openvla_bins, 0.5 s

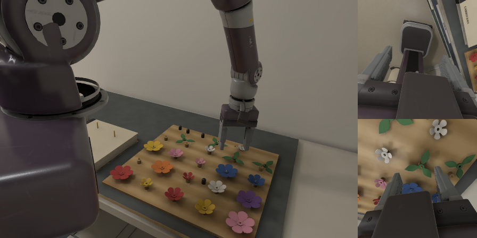R 164 77 730, -5 90 44, 100 3 5, 64. L -479 -60 516, -4 90 44, 92 -14 36, 94. Base. Camera 469, 4 -90 -44

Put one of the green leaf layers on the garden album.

125 144 136 128 130 129 174 128 128 128 128 128 128 255 128 128 128
